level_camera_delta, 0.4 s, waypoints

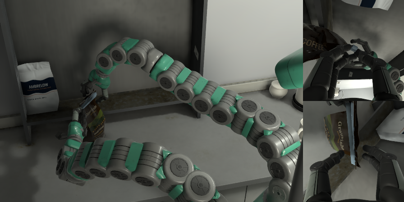R -265 1090 1575, -38 91 18, -81 -42 40, 44, tips 0 -31 145, 12 30 147, -12 30 146. L -303 1098 1478, 3 -15 99, -16 -98 -14, 0, tips 0 10 145, 12 -12 147, -12 2 142. Camera 1312, -1 58 82, 100 1 0

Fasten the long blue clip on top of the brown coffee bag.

R499482489492496506499t500500500i500500500m500500500 L501496501488500477500t500487493i500519491m500502499
